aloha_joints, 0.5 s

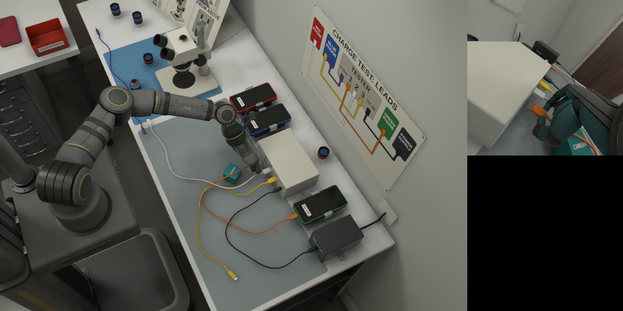R joints -53 95 -71 75 45 52 96, 573 -11 38, 22 -8 -97, -4 -100 7, 5, tips 15 26 90, 15 50 92, 5 38 53. Torso joints 584. Base. Camera 215 -598 1300, 22 45 -87, 90 -43 0
[-0.931, 1.650, -1.241, 1.310, 0.790, 0.915, 1.679, 0.07, 0.015, 0.026, 0.090, 0.015, 0.050, 0.092, 0.005, 0.038, 0.053, 0.584, 0.000, 0.000, 0.000]

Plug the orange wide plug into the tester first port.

[-0.924, 1.652, -1.243, 1.299, 0.790, 0.917, 1.682, 0.00, 0.016, 0.032, 0.087, 0.016, 0.044, 0.089, 0.005, 0.038, 0.053, 0.584, 0.000, 0.000, 0.000]
